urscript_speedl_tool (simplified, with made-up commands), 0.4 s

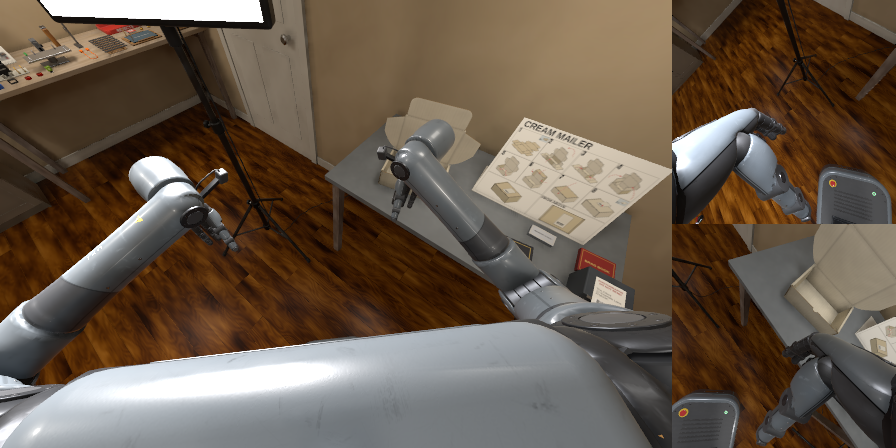R 173 514 373, -18 86 -47, 32 50 80, 96, tips 17 -13 122, 29 105 124, 6 106 125, -18 107 121. L -281 510 271, 38 86 -34, 64 -51 -58, 96, tips 16 13 122, 29 -103 125, 6 -107 125, -18 -106 121. Base. Head -6 58. Camera 1524, 0 85 53, 100 0 0

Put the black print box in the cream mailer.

right: speedl(in_tool([-0.003, 0.000, 0.001, 0.00, 0.00, 0.00]), a=5)
right: rq_move(0)
right: set_thumb([0.000, 0.000, 0.000])
right: set_index([0.000, 0.000, 0.000])
right: set_middle([0.000, 0.000, 0.000])
right: set_ring([0.000, 0.000, 0.000])
left: speedl(in_tool([0.003, 0.001, -0.002, 0.00, 0.00, 0.00]), a=5)
left: rq_move(0)
left: set_thumb([0.000, 0.000, 0.000])
left: set_index([0.000, 0.000, 0.000])
left: set_middle([0.000, 0.000, 0.000])
left: set_ring([0.000, 0.000, 0.000])
set_base([0.002, 0.000, -0.507])
set_head([0.00, 0.00])
